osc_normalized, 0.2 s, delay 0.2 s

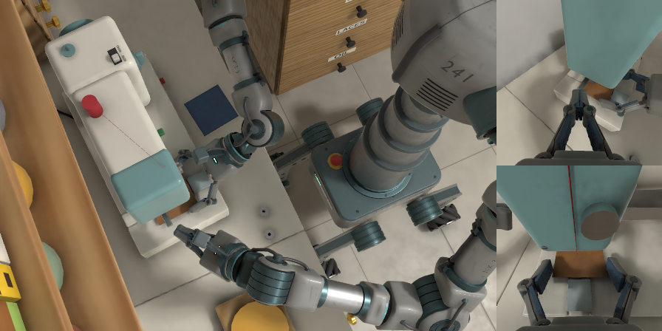R 526 -45 837, 86 8 -51, 9 -100 1, 89. L 556 55 905, 48 -70 -53, -82 -57 0, 0. Camera 519 268 2052, -11 -24 -96, -91 41 0

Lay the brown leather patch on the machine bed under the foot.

[0.000, 0.005, -0.027, 0.000, 0.000, 0.000, -0.65, 0.000, 0.000, 0.000, 0.000, 0.000, 0.000, 1.00]
